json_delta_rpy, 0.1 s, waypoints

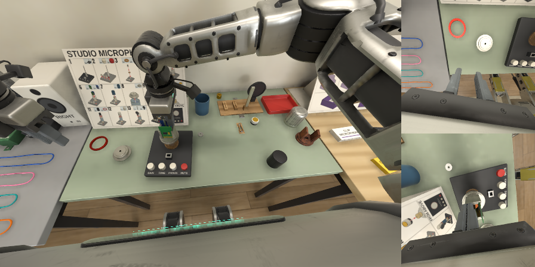R 403 60 142, 0 0 -100, -99 11 0, 0. L 330 340 191, 0 0 -100, -26 -97 0, 30. Base. Head -6 55. Camera 112 -8 476, 57 -6 -82, -11 -99 0

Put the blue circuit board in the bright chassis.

{"right": {"position": {"x": 0.2, "y": 0.0, "z": 0.8}, "rotation": {"roll": -0.1, "pitch": 0.1, "yaw": 0.4}, "grip": 0.09}, "left": {"position": {"x": 0.1, "y": 0.0, "z": 0.0}}, "head": {"pan": 0.5, "tilt": -0.3}}
